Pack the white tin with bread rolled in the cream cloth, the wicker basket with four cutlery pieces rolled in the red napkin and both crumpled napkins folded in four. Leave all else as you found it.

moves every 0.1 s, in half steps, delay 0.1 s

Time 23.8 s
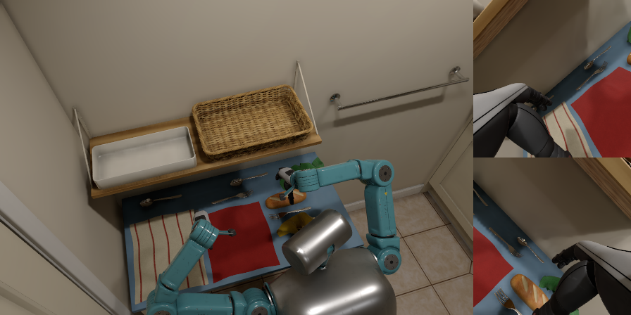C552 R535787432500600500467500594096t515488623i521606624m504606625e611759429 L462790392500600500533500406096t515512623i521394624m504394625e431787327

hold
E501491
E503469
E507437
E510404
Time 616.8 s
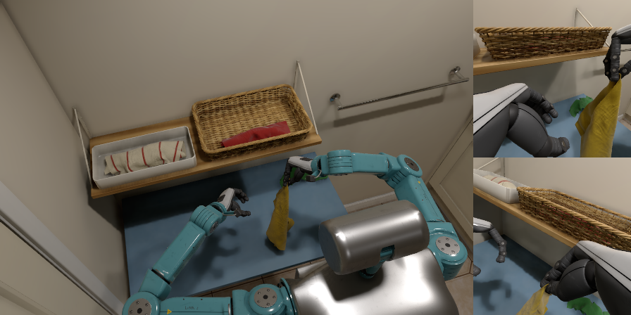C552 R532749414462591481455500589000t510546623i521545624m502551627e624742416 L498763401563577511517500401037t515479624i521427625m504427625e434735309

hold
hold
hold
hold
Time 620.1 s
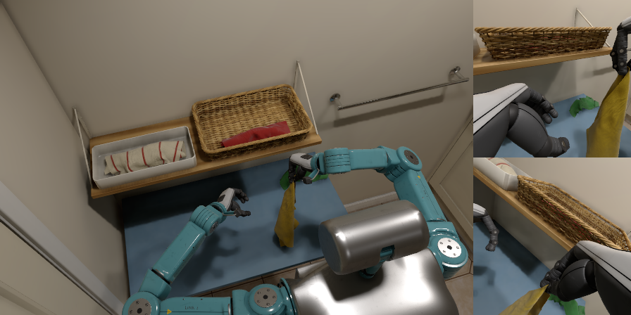C552 R538746416484598493456500590000t510546623i521544624m502551627e620726417 L498763401563577511517500401037t515479624i521427625m504427625e434735309

R520482503516504471500e490428491
R521482506517504469500e487424486
R522482504517502467500e486426482 Le501500502
R524480505517502467500e484426477
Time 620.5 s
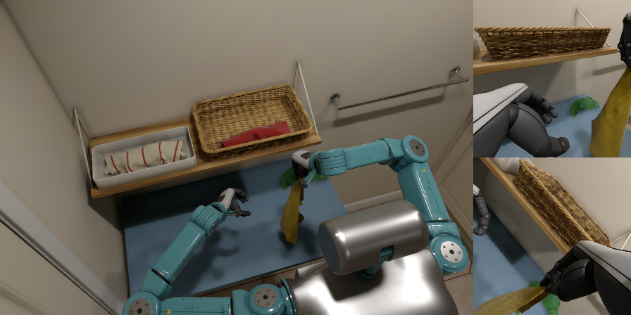C552 R543742417505600505458498591000t509546623i521544624m502551627e618710414 L498763401563577511517500401037t515479624i521427625m504427625e434735309

R524486505517504467500e484438477
R521482506517504469500e483436472
R522484504517504469500e483440470
R520484503514502471500e484444469
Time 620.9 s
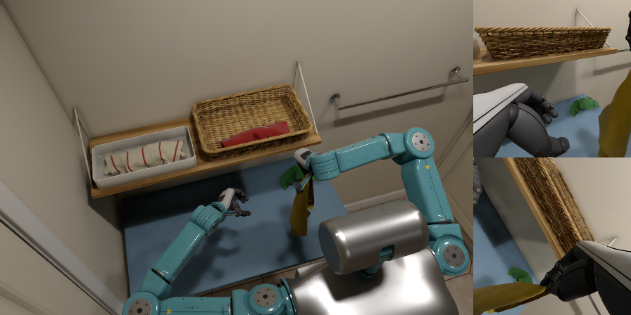C552 R549738419528594517460496591000t509546622i521544623m502551627e615697409 L498763401563577511517500401037t515479624i521427625m504427625e434735309

R520488503514502473500e486450469
R518488503513502477500e486454469
R516490502512502478500e486458469
R515490504512502480500e486462469
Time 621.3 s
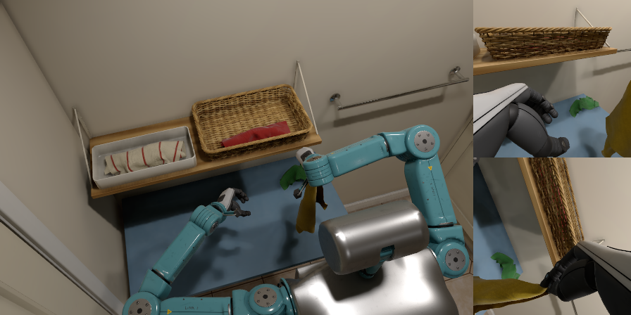C552 R554735420546585525460494592000t509547622i521542623m502552627e612687402 L498763401563577511517500401037t515479624i521427625m504427625e434735309

R513492504510502480500e486462467
R512492503509502482500e486466469
R508494502e491480479
hold
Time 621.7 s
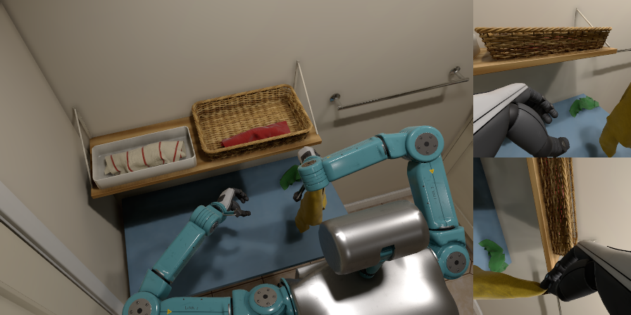C552 R557733421557576530461493592000t509547622i521541622m502552627e609681396 L498763401563577511517500401037t515479624i521427625m504427625e434735309

R502500501500500500500
hold
hold
hold
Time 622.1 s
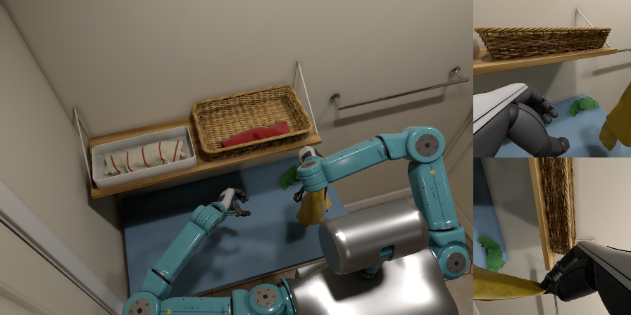C552 R557733421557576530461493592000t509547622i520541622m502552627e609681396 L498763401563577511517500401037t515479624i521427625m504427625e434735309

hold
hold
hold
hold
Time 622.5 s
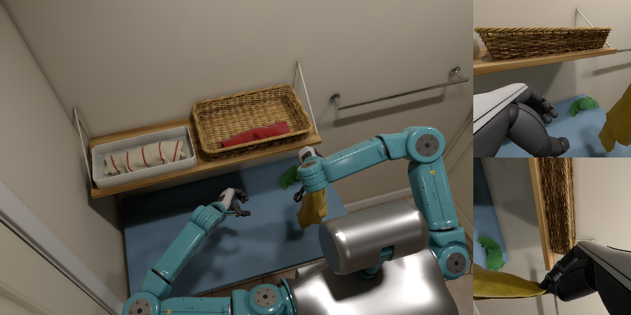C552 R557733421557576530461493592000t509547622i520540622m502552627e609681396 L498763401563577511517500401037t515479624i521427625m504427625e434735309

hold
hold
hold
hold
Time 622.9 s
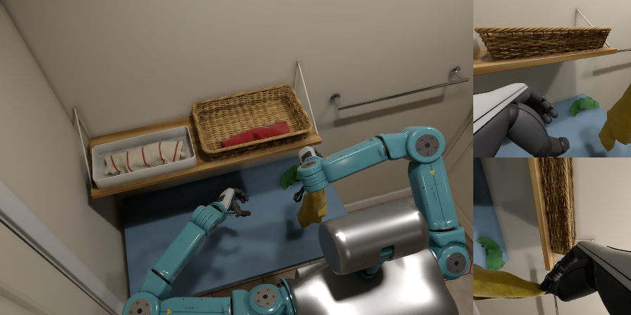C552 R557733421557576530461493592000t509547622i520539621m502552627e609681396 L498763401563577511517500401037t515479624i521427625m504427625e434735309

hold
hold
hold
hold
